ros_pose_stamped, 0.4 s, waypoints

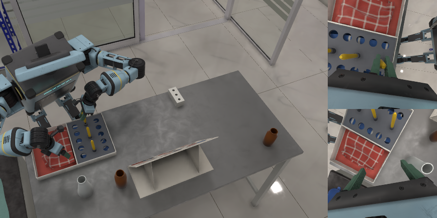R 521 -210 1044, -9 25 -96, 94 35 0, 100. L 362 14 963, -15 -40 -90, -94 35 0, 13. Base. Camera 1384 -398 2361, -43 44 -79, 68 73 4
right_pose: {position: {x: 0.5209, y: -0.2095, z: 1.0443}, orientation: {x: -0.563, y: -0.815, z: -0.078, w: 0.110}}
right_gripper: {position: 0.0998}
left_pose: {position: {x: 0.3624, y: 0.0139, z: 0.9628}, orientation: {x: 0.555, y: -0.803, z: 0.125, w: 0.179}}
left_gripper: {position: 0.0129}
base: {forward: 0.0000, left: 0.0000, turn_left: 0.000}

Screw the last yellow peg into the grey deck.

right_pose: {position: {x: 0.5211, y: -0.2095, z: 1.0442}, orientation: {x: -0.563, y: -0.815, z: -0.078, w: 0.110}}
left_pose: {position: {x: 0.3625, y: 0.0136, z: 0.9469}, orientation: {x: 0.555, y: -0.803, z: 0.126, w: 0.179}}
left_gripper: {position: 0.0000}
base: {forward: 0.0000, left: 0.0001, turn_left: 0.000}
